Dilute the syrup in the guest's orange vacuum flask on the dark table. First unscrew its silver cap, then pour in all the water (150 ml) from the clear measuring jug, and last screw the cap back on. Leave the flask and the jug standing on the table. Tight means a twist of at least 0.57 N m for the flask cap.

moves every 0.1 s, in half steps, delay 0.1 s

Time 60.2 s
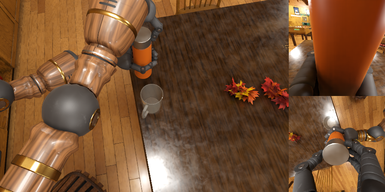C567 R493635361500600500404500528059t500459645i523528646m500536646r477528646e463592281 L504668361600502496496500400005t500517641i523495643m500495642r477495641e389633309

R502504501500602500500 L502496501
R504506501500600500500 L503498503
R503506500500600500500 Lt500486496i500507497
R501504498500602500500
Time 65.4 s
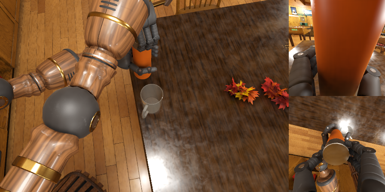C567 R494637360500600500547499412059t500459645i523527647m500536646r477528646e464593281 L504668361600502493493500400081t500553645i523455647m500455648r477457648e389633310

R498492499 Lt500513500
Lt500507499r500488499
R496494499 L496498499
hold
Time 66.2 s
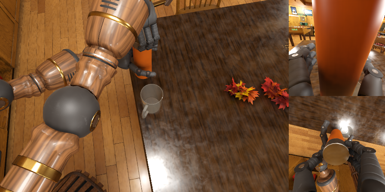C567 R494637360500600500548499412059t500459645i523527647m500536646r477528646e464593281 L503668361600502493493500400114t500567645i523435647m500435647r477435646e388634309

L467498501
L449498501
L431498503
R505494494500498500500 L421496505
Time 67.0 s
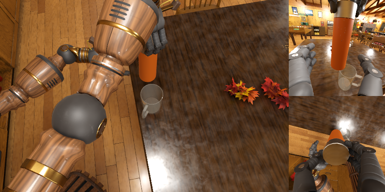C567 R504640354501600500550500413059t500459645i523527647m500536646r477528646e469600278 L476668363600502493493500400115t500567645i523435647m500435647r477435646e367653299

R585520433500496500500 L457498500
R578524432500494500500 L469498502
R573526431 L483498501
R573526429500496500500 L494498500
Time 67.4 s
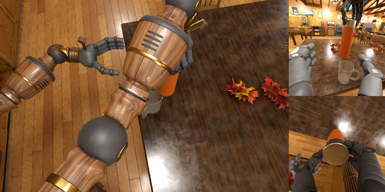C567 R522646340500600501553500415059t500459645i523527647m500536646r477528646e478609269 L469668364600502493493500400115t500567645i523435647m500435647r477435646e362655298

R573526423500496500500
R571526419500496500500
R568528416500496500500
R564530415500494500500
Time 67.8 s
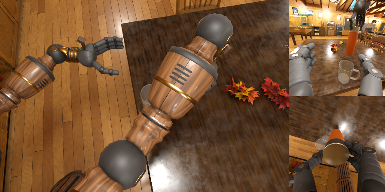C567 R539653323500600501556501417059t500459645i523527647m500536646r477528646e487618258 L469668364600502493493500400115t500567645i523435647m500435647r477435646e362655298

R561530415500494500500
R557530414500492500500
R555534413500490500500
R551538412500490500500
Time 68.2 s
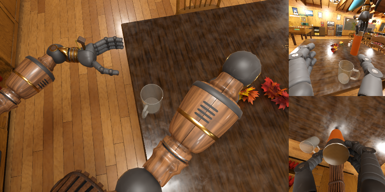C567 R552661304500600501561501421059t500459645i523527647m500536646r477528646e495625244 L469668364600502493493500400115t500567645i523435647m500435647r477435646e362655298

R547542413498488499500
R543548415498486499500
R536558420500484500500
R527562433500484500500
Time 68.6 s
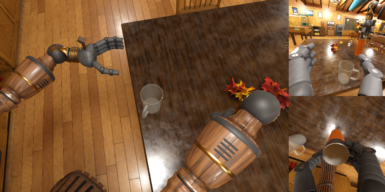C567 R562674286500600500569500428059t500459645i523527647m500536646r477528646e499630229 L469668364600502493493500400115t500567645i523435647m500435647r477435646e362655297

R516564458500486500500 L498498499
R510560479
R504546493501498498500
R500524500
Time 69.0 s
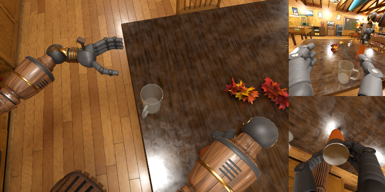C567 R565687280500600500574500433059t500459645i523527647m500536646r477528646e499632225 L469668364600502493493500400115t500567645i523435647m500435647r477435646e362655298

R497506500
hold
L501498498
L503500500
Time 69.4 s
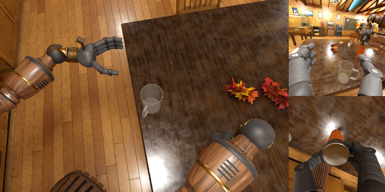C567 R565688280501600501574500433059t500459645i523527647m500536646r477528646e499632225 L469667363600502493493500400115t500567645i523435647m500435647r477435646e362655298

hold
R497502500 L498500499
L498500499
R500502497
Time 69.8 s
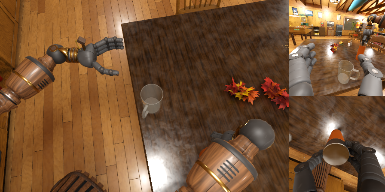C567 R565688280501600501574500433059t500459645i523527647m500536646r477528646e499633225 L469668363600502493493500400115t500567645i523435647m500435647r477435646e362655298

R500502500
hold
L500500500
R501506498t500529493i500484495m500484497r500485496
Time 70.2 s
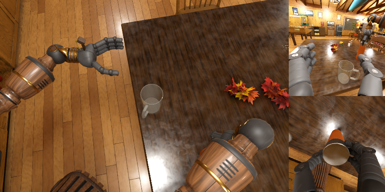C567 R565688280501600500574500433059t500459645i523527647m500536646r477528646e499633225 L469668363600502493493500400115t500567645i523435647m500435647r477435646e362655298

Rt500512499i500493499m500493500r500494499
R501504498t500499500i500501500m500501500r500501500
Rt500498500i500502500m500502500r500502500
R501502498t500498500i500503500m500503500r500503500
